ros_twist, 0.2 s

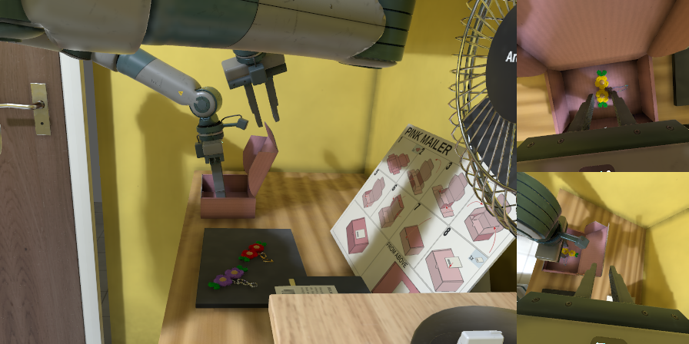R 726 -8 249, 51 10 -85, 69 -64 34, 30. L 702 113 17, 12 -12 -99, -69 -73 1, 41. Base. Camera -41 -614 416, 74 60 -30, 64 -76 5

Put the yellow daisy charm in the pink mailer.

right_twist: {linear: {x: 0.000, y: 0.000, z: 0.000}, angular: {x: 0.00, y: 0.00, z: 0.00}}
right_gripper: {position: 0.030}
left_twist: {linear: {x: 0.001, y: 0.003, z: 0.173}, angular: {x: 0.00, y: 0.00, z: 0.00}}
left_gripper: {position: 0.041}
cmd_vel: {linear: {x: 0.000, y: 0.000}, angular: {z: 0.00}}
